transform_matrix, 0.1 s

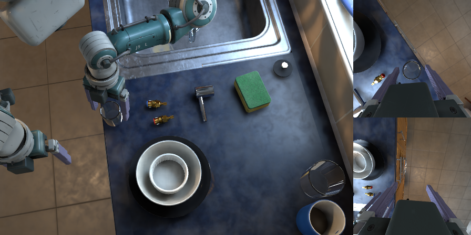R 394 -34 184, 0 0 -100, 0 -100 0, 80. L 253 92 57, 15 -9 -98, -50 -87 0, 72. Camera 602 200 903, -34 6 -94, 18 98 0
right matrix: 1.000 0.000 0.000 0.394 0.000 -1.000 0.000 -0.034 0.000 0.000 -1.000 0.184; gripper: 0.080
left matrix: 0.854 -0.499 0.149 0.253 -0.491 -0.867 -0.088 0.092 0.173 0.002 -0.985 0.057; gripper: 0.072

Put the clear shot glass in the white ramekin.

left matrix: 0.854 -0.499 0.149 0.254 -0.492 -0.867 -0.082 0.092 0.170 -0.003 -0.985 0.057; gripper: 0.032
